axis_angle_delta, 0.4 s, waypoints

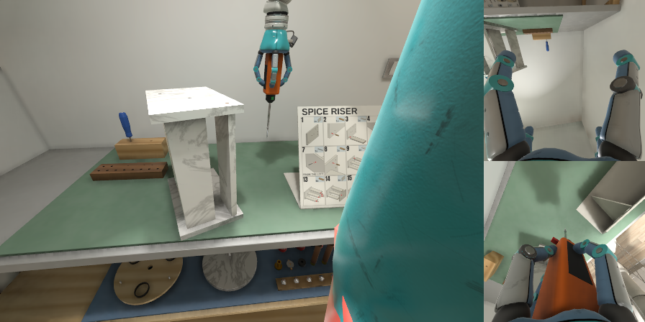R 395 -603 335, 2 0 -100, -56 83 -1, 35, tips 0 -23 122, 26 0 122, 0 26 123, -22 0 122. L 400 352 232, 74 -67 -2, 49 57 -66, 126, tips 0 86 115, 86 0 115, 0 -86 115, -86 0 115. Base. Head -55 30. Camera 128 -74 403, 50 -71 -50, -82 -58 0

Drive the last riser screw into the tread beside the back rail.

right position: 0.6 6.0 7.7; rotation: 0.04 0.02 -1.00 9.4; gripper: 2.1; thumb: 0.0 3.7 -2.9; index: -4.9 0.0 -4.5; middle: 0.0 -4.8 -4.6; ring: 4.6 0.0 -4.6
left position: 0.0 0.0 0.0; thumb: 0.0 0.0 0.0; index: 0.0 0.0 0.0; middle: 0.0 0.0 0.0; ring: 0.0 0.0 0.1
base: 0.0 0.0 0.0
